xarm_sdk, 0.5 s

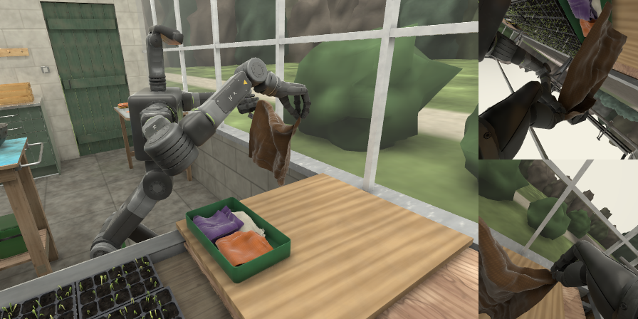R 481 -311 1181, 38 14 -91, 87 28 41, 0, tips 13 40 125, 22 50 126, 3 51 125, -12 47 122, -27 49 109. L 392 -110 1180, 57 -81 16, 75 59 30, 0, tips 13 -39 125, 21 -47 125, 4 -49 126, -13 -47 122, -28 -49 109. Base. Camera 203 -1178 1379, 9 93 -36, 99 -11 -4
right.set_servo_cartesian([481.3, -310.8, 1181.3, 156.1, -0.6, 108.3])
right.set_gripper_position(0)
right.move_thumb(13.0, 40.4, 125.0)
right.move_index(21.9, 49.8, 125.5)
right.move_middle(3.4, 51.2, 125.3)
right.move_ring(-12.5, 46.7, 121.9)
right.move_little(-27.1, 48.6, 109.5)
left.set_servo_cartesian([391.6, -109.7, 1179.5, 62.7, 70.3, 9.5])
left.set_gripper_position(0)
left.move_thumb(12.7, -39.0, 124.8)
left.move_index(21.1, -47.1, 124.6)
left.move_middle(3.8, -48.7, 126.5)
left.move_ring(-12.9, -47.2, 121.6)
left.move_little(-27.9, -49.0, 109.4)
base.move(0.0, 0.0, 0.0)

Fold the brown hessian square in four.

right.set_servo_cartesian([481.6, -311.3, 1179.4, 156.1, -0.6, 108.3])
right.move_thumb(15.9, 55.3, 119.9)
right.move_index(20.5, 42.1, 122.9)
right.move_middle(3.9, 48.3, 123.7)
right.move_little(-27.0, 48.6, 109.4)
left.set_servo_cartesian([391.4, -109.3, 1177.8, 66.6, 60.8, 11.6])
left.move_thumb(16.0, -51.6, 120.6)
left.move_index(20.4, -42.6, 122.8)
left.move_middle(4.7, -43.5, 123.4)
